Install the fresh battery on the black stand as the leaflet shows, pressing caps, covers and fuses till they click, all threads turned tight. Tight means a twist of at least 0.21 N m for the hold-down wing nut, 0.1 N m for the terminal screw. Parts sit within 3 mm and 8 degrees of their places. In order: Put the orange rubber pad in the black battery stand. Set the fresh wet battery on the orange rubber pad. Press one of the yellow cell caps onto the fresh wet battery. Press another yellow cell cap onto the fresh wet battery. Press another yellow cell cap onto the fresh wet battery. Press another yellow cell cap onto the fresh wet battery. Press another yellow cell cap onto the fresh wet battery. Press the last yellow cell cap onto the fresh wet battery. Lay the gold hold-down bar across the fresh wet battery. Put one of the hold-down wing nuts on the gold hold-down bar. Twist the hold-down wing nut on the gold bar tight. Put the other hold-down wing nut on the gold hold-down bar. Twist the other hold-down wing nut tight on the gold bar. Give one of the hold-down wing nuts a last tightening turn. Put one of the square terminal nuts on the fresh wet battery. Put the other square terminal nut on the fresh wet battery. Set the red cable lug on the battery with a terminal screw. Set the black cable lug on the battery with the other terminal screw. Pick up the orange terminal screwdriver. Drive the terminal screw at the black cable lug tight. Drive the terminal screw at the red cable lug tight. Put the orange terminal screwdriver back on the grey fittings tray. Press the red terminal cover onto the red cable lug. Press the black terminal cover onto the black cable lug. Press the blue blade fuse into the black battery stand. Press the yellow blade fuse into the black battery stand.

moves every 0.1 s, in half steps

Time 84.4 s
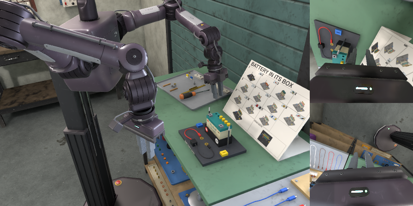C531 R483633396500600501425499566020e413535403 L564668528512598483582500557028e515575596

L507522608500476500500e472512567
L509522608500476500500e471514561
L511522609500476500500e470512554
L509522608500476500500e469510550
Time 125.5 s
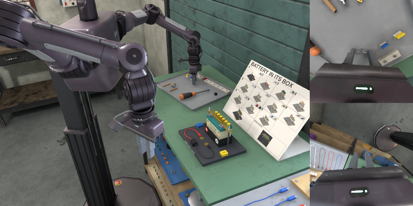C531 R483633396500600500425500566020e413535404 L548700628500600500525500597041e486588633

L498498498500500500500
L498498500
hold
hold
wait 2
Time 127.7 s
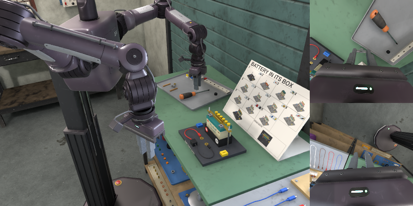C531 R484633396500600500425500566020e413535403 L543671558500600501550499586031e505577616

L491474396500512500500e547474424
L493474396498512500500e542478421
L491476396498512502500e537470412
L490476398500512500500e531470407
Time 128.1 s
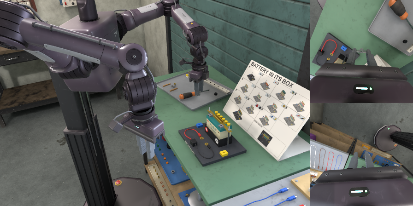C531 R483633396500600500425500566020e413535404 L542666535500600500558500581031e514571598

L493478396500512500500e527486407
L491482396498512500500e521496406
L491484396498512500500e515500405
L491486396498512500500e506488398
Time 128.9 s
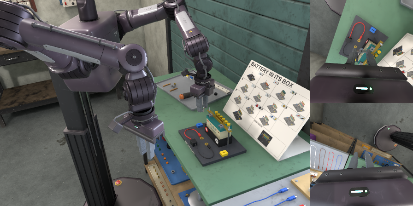C531 R483633395500600501425499566020e413535404 L539661490501600501572499570031e517566557

L495498475
hold
L499498504
hold
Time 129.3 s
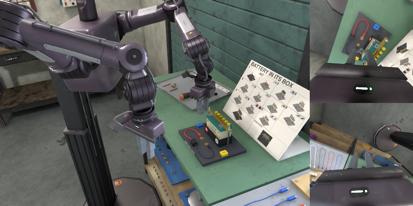C531 R483633396500600500425500566020e413534404 L538661487500600500572500569031e517566554

hold
B502495504
B505487511
B508478518
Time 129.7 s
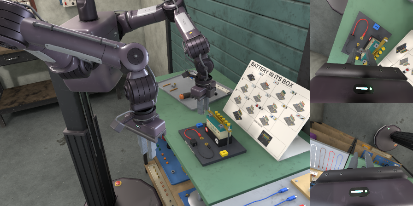C531 R485632395500600500424500565020e415535401 L539660487500600500571500570031e517566553

B511469525
B514462531
B517456536
B518452539
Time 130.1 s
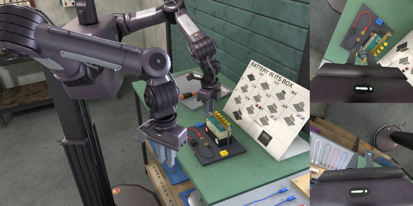C531 R500633384500600501418500558020e429535384 L545661480500600500565500576031e516566545

B519450542
B520449543
B520449543
B519451541
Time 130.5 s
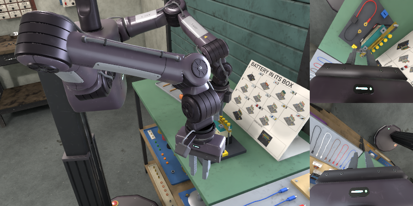C531 R521633372500600501411500546020e451535364 L553661474500600500554500584031e516566534

B518455538
B516460533
B512467528
B509475521
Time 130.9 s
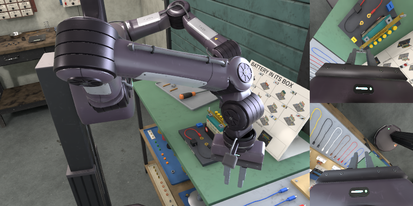C531 R540633364499600501407499537020e470534349 L561661469500600500545500589031e518566526

B506483514
B503492507
hold
hold
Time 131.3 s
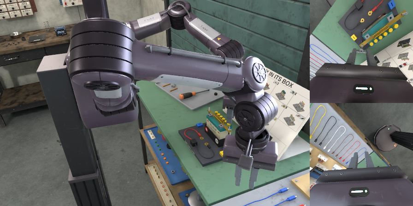C531 R544633363500600500406499534020e475534346 L563661468500600500542500591031e518566524

hold
hold
hold
L502514500
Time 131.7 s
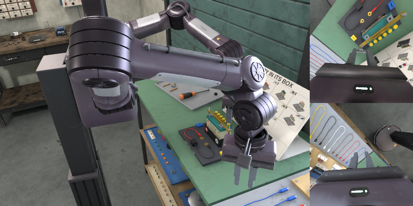C531 R544633364500600500406499534020e475535346 L563661469500600500543500591031e518566523

L501528504
L499530506
L497520504500508500500
L498512502500546500500
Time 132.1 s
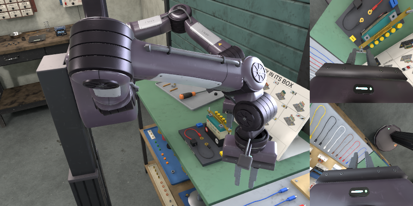C531 R544633364500600500406500534020e475535346 L563667469500600500545500589031e519570522

L498504500500586500500e499482482
L498506502500604498500
L500508502498600498500e497476481
L500508502498564500500
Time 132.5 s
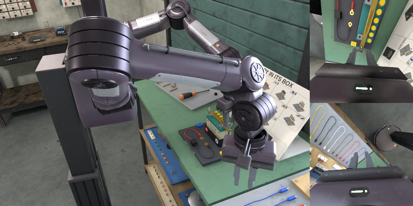C531 R544633363500600500406500534020e476534346 L563667469500600500591500541031e518564520

L500508502500524500500
hold
hold
L502506500498484498500
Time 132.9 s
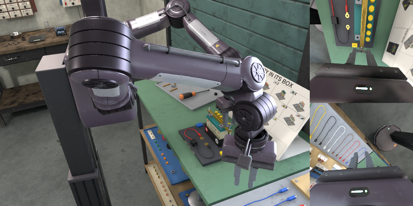C531 R544633364500600500406500534020e476534346 L563667469500600500595500531031e518563519

L502506500498474498500
L500506500500494500500
L500506500500516500500
L498506500498504498500
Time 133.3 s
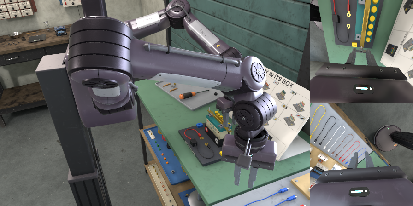C531 R544633364500600500406500534020e476534346 L563667469499600501594501535031e518564519

L498506502498484498500
L497506504498496500500
L497506504500516500500
L499508504500502500500
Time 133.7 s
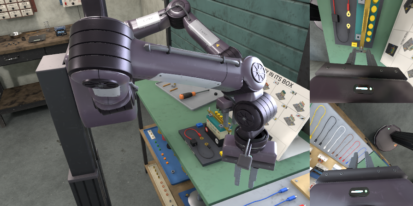C531 R544633364500600500406500534020e476534346 L563667469500600500594500534031e518564520

L501508504500482500500
L501506504500496498500
L502506502500516498500
L502506500500504500500
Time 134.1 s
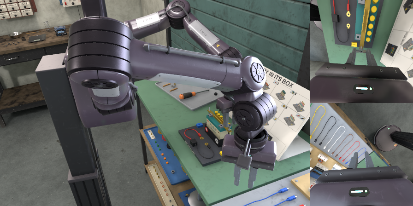C531 R544633364500600500406500534020e476534346 L563667469500600500594500535031e518564519

L502506500500484498500
L500506500498496498500e501500496
L498506500498516498500
L496506501500504498500
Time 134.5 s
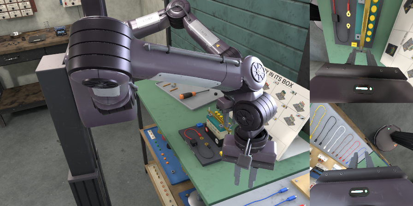C531 R544633364500600500406500534020e476534346 L563667469500600500594500535031e518564519

L496506501500484500500
L495506503498496500500
L495506505498516500500
L497506506500502500500
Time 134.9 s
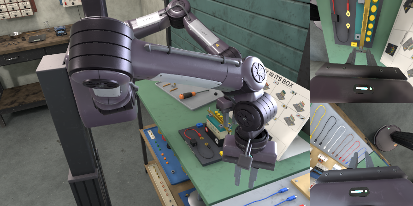C531 R544633364500600501406499534020e476534346 L563667469500600500593500536031e518564520

L499508506500482500500
L501506504500496500500
L502506502500516500500
L502506500500504498500
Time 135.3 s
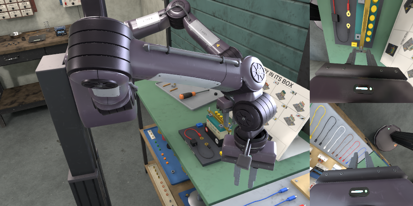C531 R544633364500600500406500534020e476534346 L563667469499600500594501535031e518564520

L500506500500484498500
L500506500500496498500
L498506502500518500500
L497506504500518500500
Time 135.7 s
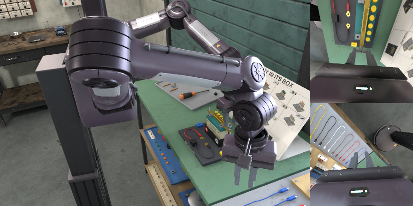C531 R544633364500600500406500534020e476534346 L564667469500600500594500534031e518564519

R498498502
hold
hold
L497492504
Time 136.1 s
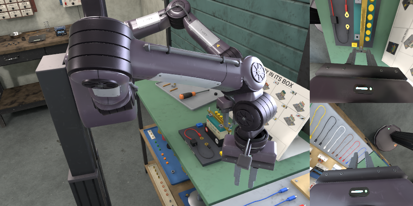C531 R544633364500600500406500534020e476534346 L564667469500600500595500531031e518564519

L497478504e494482497
L498468502
L496468501500494500500
L494480501500456500500
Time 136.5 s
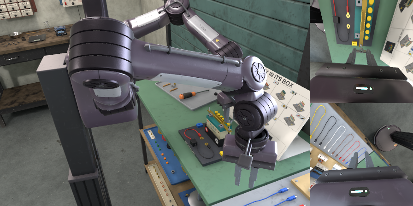C531 R544633364500600500406500534020e475535346 L564661469500600500593500537031e517560520

L496492501500414500500
L498500502500394500500e507528509
L499500504500400500500
L497500504500438500500
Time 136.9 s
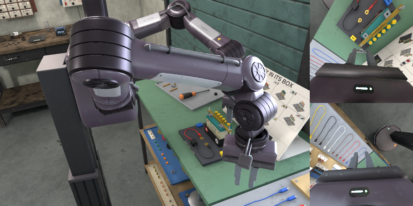C531 R544633364500600500406499534020e475534346 L564661469500600500546500589031e518565522

L496498501500478500500
hold
hold
L498500502
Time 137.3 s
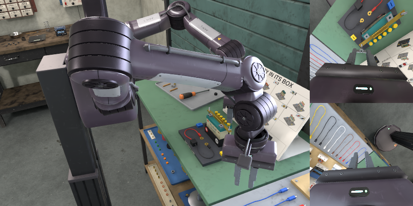C531 R544633364500600500406500534020e475534346 L563660469500600500543500590031e518566523

hold
L497508504
L495522503498500498500
L495528503
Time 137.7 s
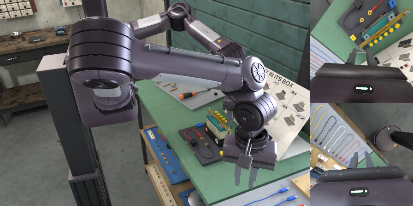C531 R544633364500600500406500534020e475534346 L563664469500600500543500590031e519568523

L497524504
L498518502500524500500
L496510499500568500500
L496502501500598500500e497474479
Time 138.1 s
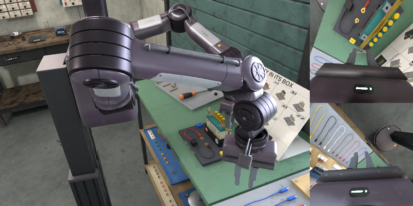C531 R544633364500600500406500534020e475534346 L563667469500600500570500571031e519569522

L498500502500606500500
L498500502500584498500
L498500502500540498500
hold
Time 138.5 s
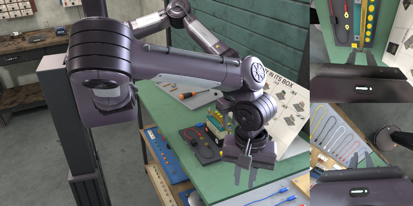C531 R544633364500600500406500534020e475535346 L563668469500600500595500530031e518564520

hold
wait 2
L497500504498500500500
hold
hold
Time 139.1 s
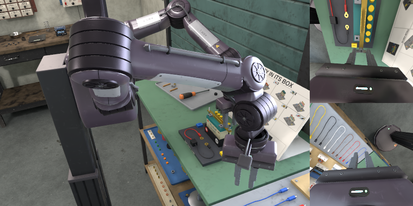C531 R544633364500600500406500534020e475535346 L563668469500600499595500531031e518564520

L497498504
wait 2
L497508504
L497516504
L497516504
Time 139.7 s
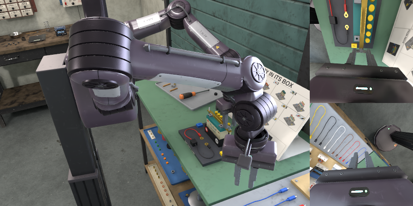C531 R544633363500600500406500534020e475535346 L563670469500600499595500531031e518565521

L497512504502508500500
L497506504502546500500e499488478
L497506504500580500515
L497506504500560500500
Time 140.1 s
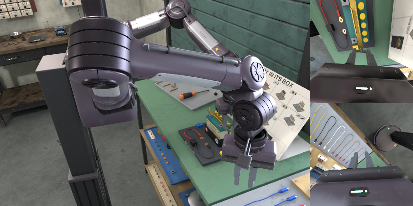C531 R544633364500600500406500534020e476534346 L563671469500600499600500500031e518563518

hold
L497504504500506500500
hold
hold
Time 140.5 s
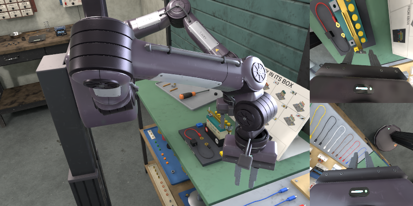C531 R545633364500600500406499534020e476534346 L564672470500600499599500489046e518562518

L497498504
L507496519
L521494535e502512514
L532496529e506522503
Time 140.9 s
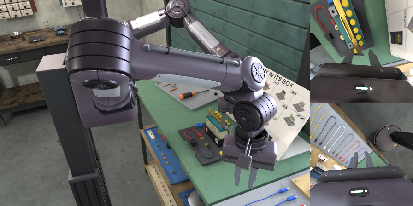C531 R544633363500600501406500534020e475534346 L566671473500600499599500489046e518563520

L537498507
L534498489
L523498477e507526465
L510498471e507528467
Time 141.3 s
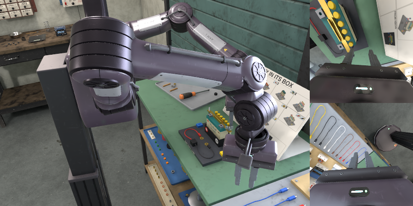C531 R544633364500600500406500534020e475535346 L574671472499600499599501489046e519567515

L499498467
L489498466
L480500467
L472500482
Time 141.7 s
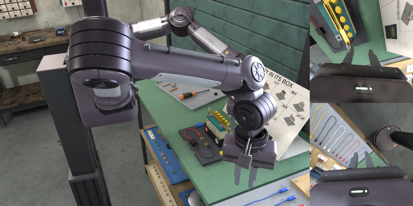C531 R544633364500600500406500534020e475535346 L572671465500600499599500489046e520569511

L468500497
L468498514500498500500
L470498526
L482498538
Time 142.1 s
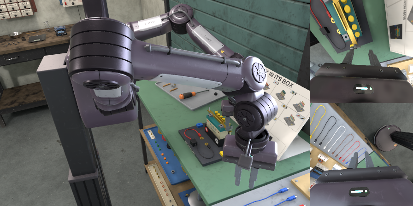C531 R544633363500600501406499534020e475535346 L568671465500600500599500490046e519568516

L496498542
L512498540
L522500529
L526500514
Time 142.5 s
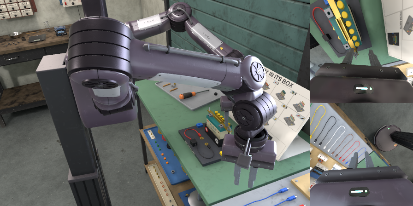C531 R544633364500600500406500534020e475535346 L569671474500600499599500490046e519568520

L527500498
L523498483
L514498472
L503498464
